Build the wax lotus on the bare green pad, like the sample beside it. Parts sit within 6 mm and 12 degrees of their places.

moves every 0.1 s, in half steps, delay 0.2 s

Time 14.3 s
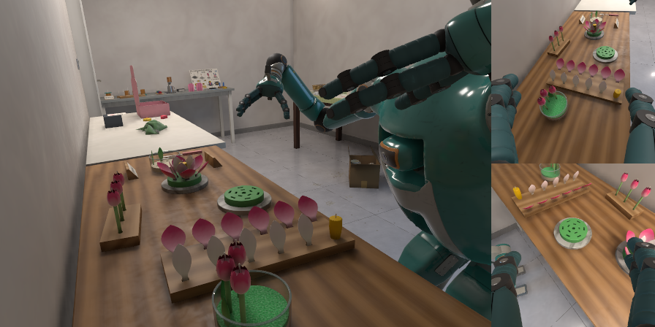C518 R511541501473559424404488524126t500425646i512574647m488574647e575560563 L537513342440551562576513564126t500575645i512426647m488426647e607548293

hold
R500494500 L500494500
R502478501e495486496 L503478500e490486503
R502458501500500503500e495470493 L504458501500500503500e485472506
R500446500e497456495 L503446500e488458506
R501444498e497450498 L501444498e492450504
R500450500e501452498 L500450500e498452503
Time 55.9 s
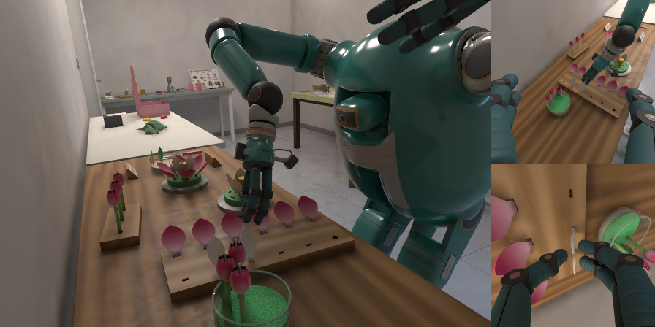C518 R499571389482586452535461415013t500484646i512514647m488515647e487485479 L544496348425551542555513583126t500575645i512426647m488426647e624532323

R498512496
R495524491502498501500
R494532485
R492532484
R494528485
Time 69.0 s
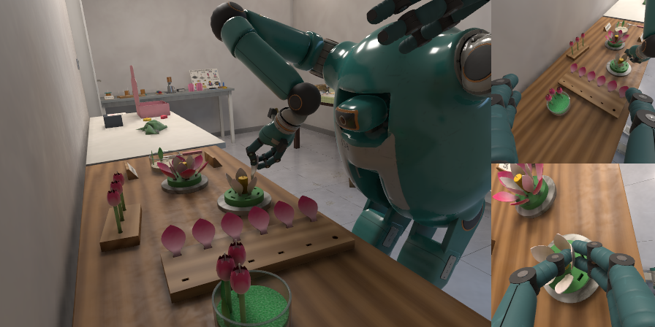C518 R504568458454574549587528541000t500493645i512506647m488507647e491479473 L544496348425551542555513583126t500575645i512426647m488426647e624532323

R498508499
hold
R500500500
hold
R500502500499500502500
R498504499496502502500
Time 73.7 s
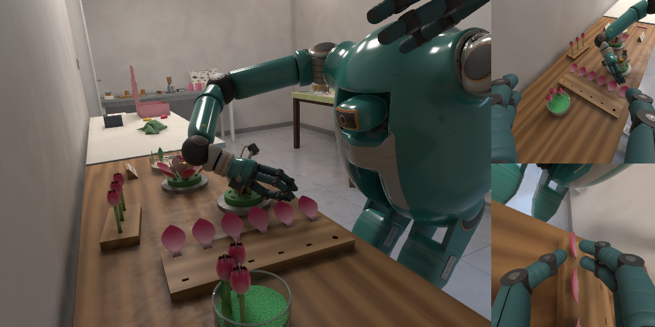C518 R521577426588547487528429435015t500484646i512515647m488516647e481520502 L544496348425551542555513583126t500575645i512426647m488426647e624532323

R502502501
R510506500501500498500
R521514499
R531518496501498498500
R532520495
R528516494
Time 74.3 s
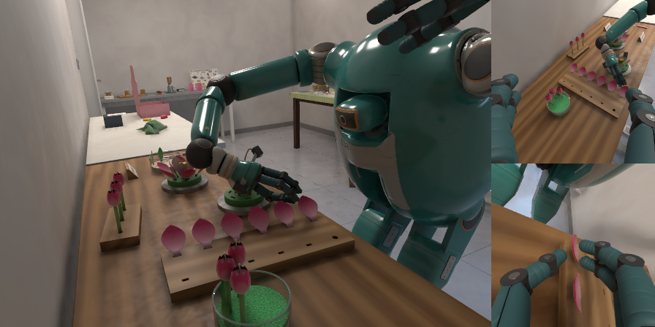C518 R525580426588546488527430434015t500484646i512515647m488516647e481522501 L544496348425551542555513583126t500575645i512426647m488426647e624532323

R521512496
hold
R503502500
hold
hold
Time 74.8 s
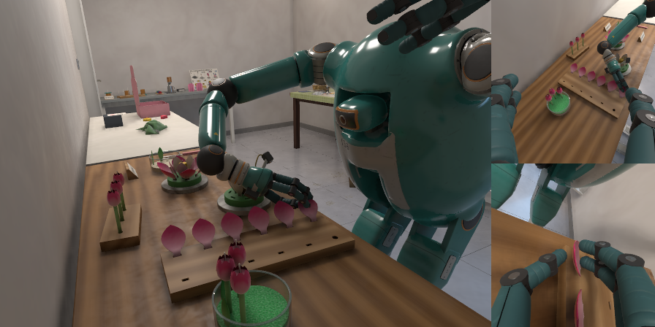C518 R530582425588546488528430435015t500484646i512515647m488516647e482524500 L544496348425551542555513583126t500575645i512426647m488426647e624532323

Rt500506500i500494500m500494500
hold
Rt500506500i500494500m500494500
Rt500506500i500494500m500494500
Rt500506500i500499500m500497500
Rt500502498i500496498m500497498
Rt500505497i500494497m500495497
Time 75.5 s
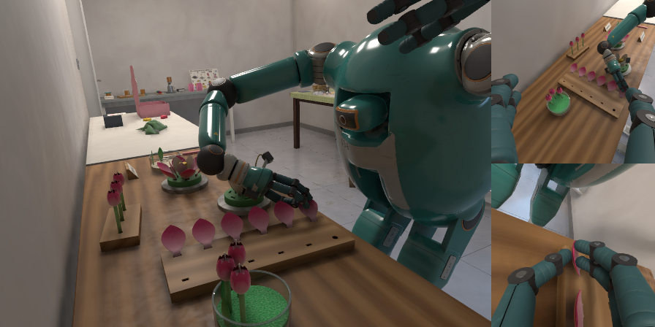C518 R530582425588546488528430435002t500491646i512510648m488510648e482524500 L544496348425551542555513583126t500575645i512426647m488426647e624532323

hold
R500496500
R499490502
R499482502
R500474500
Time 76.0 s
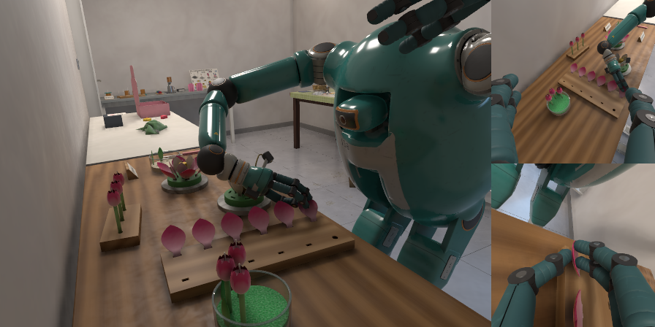C518 R530582425588546488528430435001t500491645i512509647m488509647e482524500 L544496348425551542555513583126t500575645i512426647m488426647e624532323

R498466509500506500500
R494462523500514500500
R486462550503530500500
R477462581504552498500
R471462605502566497500
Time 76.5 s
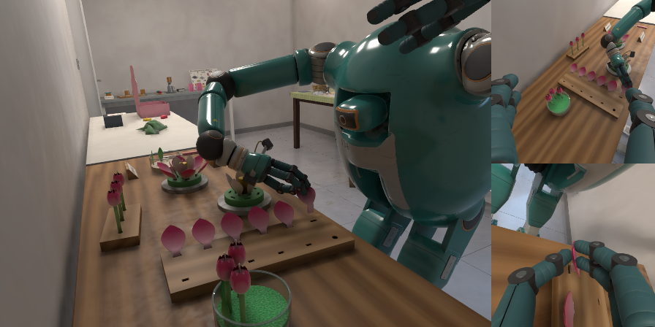C518 R528573430586546478520430431001t500491645i512509647m488509647e480517512 L544496348425550542555513583126t500575645i512426647m488426647e624532323

R471464612502572497500
R472468610502572497500
R468474612502576497500
R464482614501580496500
R463498596501570496500
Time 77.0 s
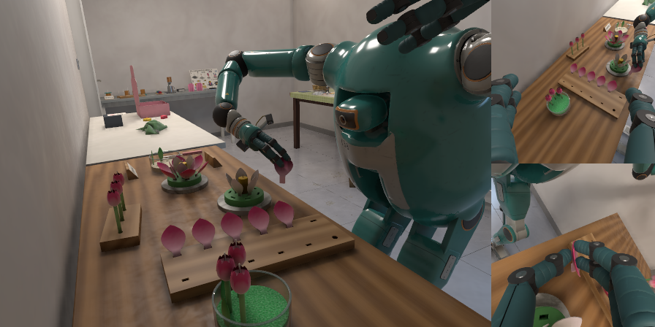C518 R519564457555545430471432433001t500491645i512509647m488509647e501499561 L544496348425550542555513583126t500575645i512426647m488426647e624532323

R464516566502552497500
R468532528501530498500
R476542501
R483540489
R487528490500502500500
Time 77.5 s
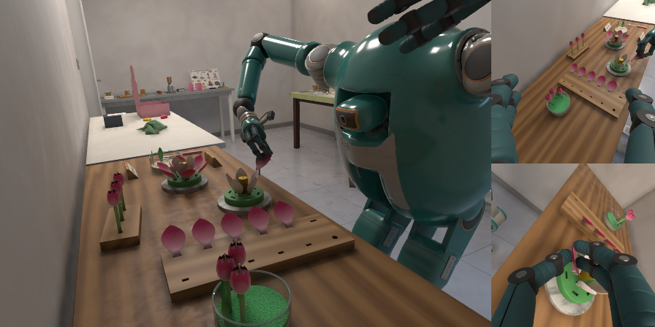C518 R510568471524545414445433450001t500491645i512509647m488509647e516491573 L544496348425551542555513583126t500575645i512426647m488426647e624532323

R492516494
hold
hold
R500500500
R497502498501498498500
R495506496502496497500
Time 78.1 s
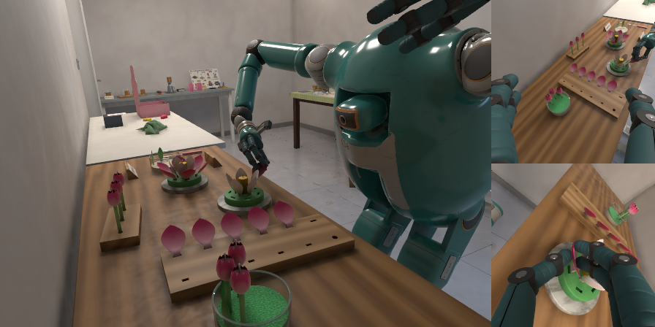C518 R508572469523545414445433450001t500491645i512509647m488509647e513495571 L544496348425551542555513583126t500575645i512426647m488426647e624532323

R497508498
R498508499500498497500
R500508500
R500510500500500500500
R500512500
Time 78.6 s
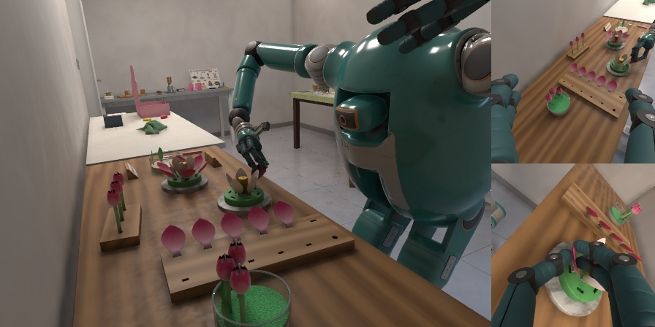C518 R508574469526545415445435449001t500491645i512509647m488509647e511497570 L544496348425551542555513583126t500575645i512426647m488426647e624532323

R498514499
R498512499
R500510500
R500506500
hold
